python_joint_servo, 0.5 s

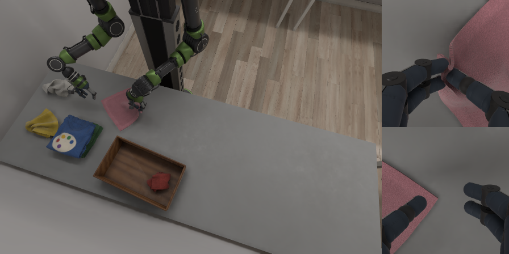R joints 35 -15 103 39 -103 56, 349 -309 878, 18 0 -98, -1 -100 0, 42, tips 0 -30 146, 12 29 147, -12 29 147. L joints -32 -18 104 33 -59 113, 337 11 872, 14 -1 -99, 7 -100 2, 0, tips 0 10 144, 12 -5 145, -12 -6 145. Torso joints 777. Base. Camera 705 430 1835, -33 -9 -94, -27 96 1
right.servo_j([0.606, -0.270, 1.804, 0.672, -1.792, 0.976])
right.gripper.move(0.042)
right.move_thumb(0.000, -0.030, 0.146)
right.move_index(0.012, 0.029, 0.147)
right.move_middle(-0.012, 0.029, 0.147)
left.servo_j([-0.558, -0.315, 1.822, 0.580, -1.022, 1.968])
left.gripper.move(0.000)
left.move_thumb(0.000, 0.010, 0.144)
left.move_index(0.012, -0.005, 0.145)
left.move_middle(-0.012, -0.006, 0.145)
torso.move(0.777)
base.move(0.000, 0.000, 0.000)

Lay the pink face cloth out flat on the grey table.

right.servo_j([0.607, -0.272, 1.805, 0.672, -1.792, 0.974])
left.servo_j([-0.523, -0.339, 1.798, 0.575, -0.954, 2.020])
left.move_thumb(0.000, -0.014, 0.130)
left.move_index(0.012, 0.013, 0.136)
left.move_middle(-0.012, 0.013, 0.136)
